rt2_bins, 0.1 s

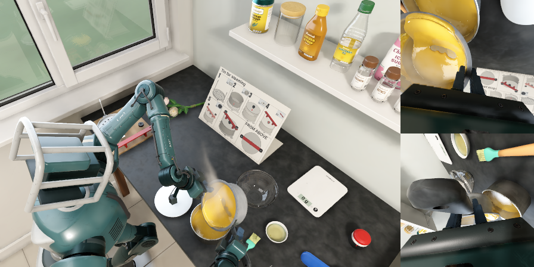R 518 -125 163, 48 75 -46, -55 -15 -82, 25. L 459 69 160, 66 13 -74, -26 96 -6, 13. Base. Camera 323 -476 1091, 12 66 -75, 98 -17 1

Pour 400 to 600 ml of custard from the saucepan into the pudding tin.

0 129 129 127 125 136 128 255 129 128 128 126 137 128 255 128 128 128
